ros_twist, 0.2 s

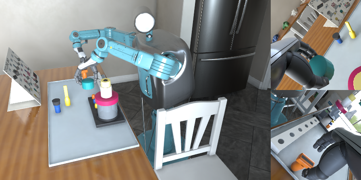R 469 -389 115, 0 0 -100, -10 99 0, 60, tips 15 9 124, 21 84 126, 4 84 126. L 547 176 270, 0 0 -100, -91 41 0, 53, tips 15 -13 124, 21 -81 125, 4 -81 125. Base. Camera 728 1234 804, -33 -81 -49, -92 38 0

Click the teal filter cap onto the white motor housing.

right_twist: {linear: {x: 0.000, y: 0.000, z: 0.000}, angular: {x: 0.00, y: 0.00, z: 0.00}}
right_gripper: {position: 0.061}
right_thumb: {thumb_x: 0.000, thumb_y: 0.000, thumb_z: 0.000}
right_index: {index_x: 0.000, index_y: 0.000, index_z: 0.000}
right_middle: {middle_x: 0.000, middle_y: 0.000, middle_z: 0.000}
left_twist: {linear: {x: -0.178, y: -0.052, z: 0.072}, angular: {x: 0.00, y: 0.00, z: 0.00}}
left_gripper: {position: 0.038}
left_thumb: {thumb_x: 0.000, thumb_y: 0.005, thumb_z: 0.000}
left_index: {index_x: 0.000, index_y: 0.000, index_z: 0.000}
left_middle: {middle_x: 0.000, middle_y: 0.000, middle_z: 0.000}
cmd_vel: {linear: {x: 0.000, y: 0.000}, angular: {z: 0.00}}
